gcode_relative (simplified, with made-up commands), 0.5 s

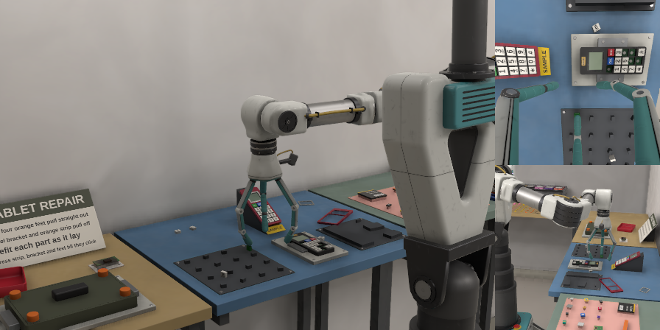R 523 -31 25, 0 -5 -100, -82 57 -2, 85, tips 0 -49 200, 43 25 199, -42 24 199. Base. Camera -651 942 608, 76 -59 -26, -62 -79 -1

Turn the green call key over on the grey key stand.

G91 G1 X0.3 Y7.0 Z0.0 A0.0 B0.0 C0.0 S85.3
